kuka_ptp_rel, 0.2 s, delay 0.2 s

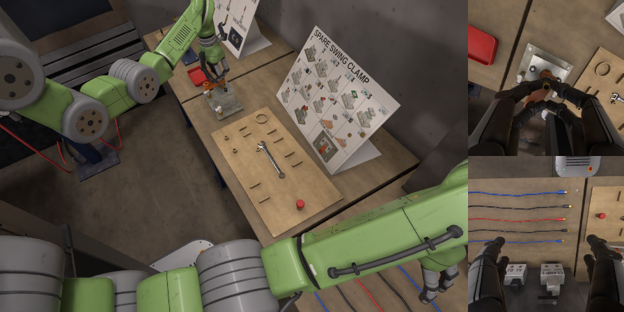R joints 14 10 70 34 115 153 11, 561 -319 270, 0 0 -100, 0 100 0, 126, tips 18 -74 147, 18 74 147, -18 74 147, -18 -74 147. L joints 31 16 48 36 137 124 -140, 531 464 145, 0 0 -100, 41 -91 0, 8, tips 19 12 146, 18 -12 146, -18 -5 143, -18 7 144. Torso joints 808. Base. Camera 299 -316 817, 15 53 -83, 88 -46 -14

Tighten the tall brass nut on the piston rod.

L: PTP_REL {A1 0.17, A2 -0.60, A3 0.37, A4 0.45, A5 0.39, A6 -0.28, A7 -0.98}
L: GRIP(12.4)
L: SET_thumb({thumb_x 0.0, thumb_y 1.7, thumb_z 0.1})
L: SET_index({index_x 0.0, index_y -1.2, index_z 0.3})
L: SET_middle({middle_x 0.0, middle_y -1.8, middle_z 0.3})
L: SET_ring({ring_x 0.0, ring_y 1.8, ring_z 0.2})
